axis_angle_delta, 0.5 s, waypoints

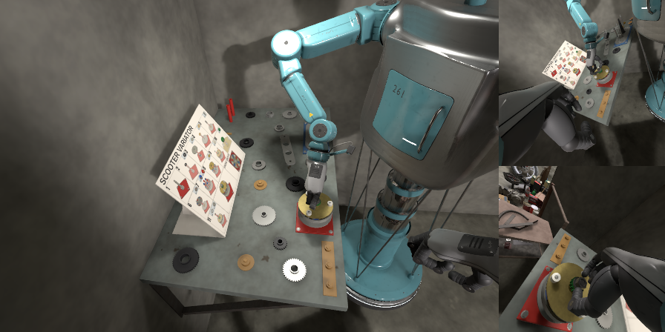R 393 7 97, 0 0 -100, 71 70 0, 15, tips 17 26 107, 18 68 108, 6 44 74. L 373 350 283, 0 0 -100, -42 91 0, 14, tips 17 -27 106, 17 -68 108, 6 -44 74. Base. Camera 692 438 757, -18 -71 -69, -93 35 -12

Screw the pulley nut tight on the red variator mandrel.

right position: 0.1 0.3 0.1; rotation: 0.01 0.00 1.00 44.7; thumb: 0.0 0.0 0.0; index: 0.0 0.0 0.0; middle: 0.0 0.0 0.0
left position: 0.0 0.0 0.0; gripper: 1.5; thumb: -0.1 0.0 0.0; index: 0.0 0.0 0.0; middle: 0.0 0.0 0.0
base: 0.0 0.0 0.0
